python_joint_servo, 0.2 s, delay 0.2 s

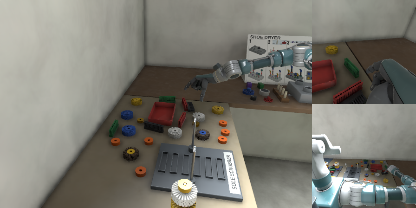R joints 53 93 -67 103 46 -32 92, 544 -487 75, 46 25 -85, 69 -70 17, 72, tips 15 -12 123, 15 105 123, 6 44 74, -10 40 66, -22 39 60. Torso joints 606. Base. Camera 598 567 538, 12 -88 -45, -99 -14 1
arm.servo_j([0.923, 1.628, -1.163, 1.799, 0.799, -0.559, 1.600])
arm.gripper.move(0.072)
arm.move_thumb(0.015, -0.012, 0.123)
arm.move_index(0.015, 0.105, 0.123)
arm.move_middle(0.006, 0.044, 0.074)
arm.move_ring(-0.010, 0.040, 0.066)
arm.move_little(-0.022, 0.039, 0.060)
torso.move(0.606)
base.move(0.000, 0.000, 0.000)

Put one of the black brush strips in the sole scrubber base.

arm.servo_j([0.924, 1.597, -1.189, 1.879, 0.535, -0.756, 2.113])
arm.move_thumb(0.016, -0.013, 0.123)
arm.move_index(0.016, 0.105, 0.124)
arm.move_little(-0.021, 0.039, 0.060)
